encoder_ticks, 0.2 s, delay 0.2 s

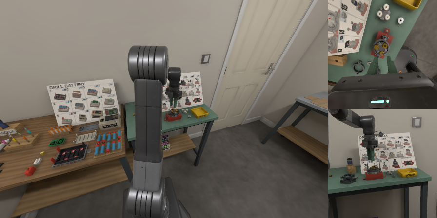R joints 21 32 72 0 77 38, 524 -252 986, 0 0 -100, -86 -50 0, 26. Torso joints 370. Base. Camera -84 -23 1427, 78 -21 -59, -26 -97 0
2291,2410,2863,2049,2919,2485,26,370,0,0,2048

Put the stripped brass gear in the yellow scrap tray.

2291,2434,2895,2049,2862,2485,26,370,0,0,2048
